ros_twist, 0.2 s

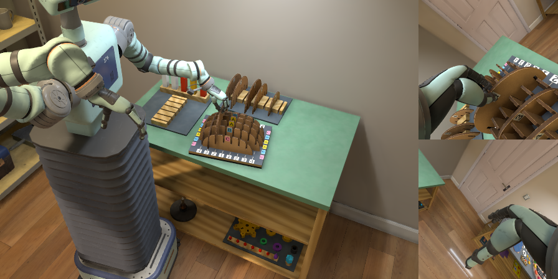R 335 -353 601, 0 0 -100, 100 0 0, 81, tips 13 -10 103, 18 89 104, 3 90 105. L 399 322 171, 10 2 -99, -99 9 -10, 0, tips 13 -35 104, 17 -48 105, 2 -47 106. Base. Camera 722 -965 1190, -21 72 -67, 96 28 0

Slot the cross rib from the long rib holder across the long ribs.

right_twist: {linear: {x: 0.000, y: 0.000, z: 0.000}, angular: {x: 0.00, y: 0.00, z: 0.00}}
right_gripper: {position: 0.081}
right_thumb: {thumb_x: 0.000, thumb_y: 0.000, thumb_z: 0.000}
right_index: {index_x: 0.000, index_y: 0.000, index_z: 0.000}
right_middle: {middle_x: 0.000, middle_y: 0.000, middle_z: 0.000}
left_twist: {linear: {x: 0.000, y: 0.000, z: -0.008}, angular: {x: 0.00, y: 0.00, z: 0.00}}
left_gripper: {position: 0.000}
left_thumb: {thumb_x: 0.000, thumb_y: 0.000, thumb_z: 0.000}
left_index: {index_x: 0.000, index_y: 0.000, index_z: 0.000}
left_middle: {middle_x: 0.000, middle_y: 0.000, middle_z: 0.000}
cmd_vel: {linear: {x: 0.000, y: 0.000}, angular: {z: 0.00}}
